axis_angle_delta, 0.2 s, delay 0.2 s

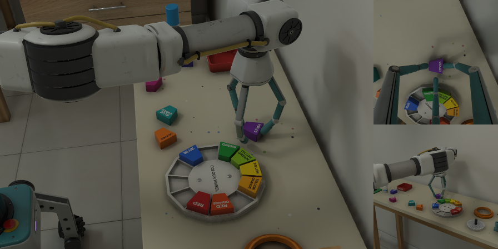R 724 -279 802, 0 0 -100, 34 -94 0, 43, tips 0 -29 199, 24 14 199, -24 14 199. Camera 459 -1030 1513, 13 75 -65, 97 -22 -6

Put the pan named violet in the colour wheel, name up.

position: -0.1 0.0 1.4; gripper: 2.3; thumb: 0.0 0.5 0.0; index: -0.5 -0.4 0.0; middle: 0.5 -0.3 0.0
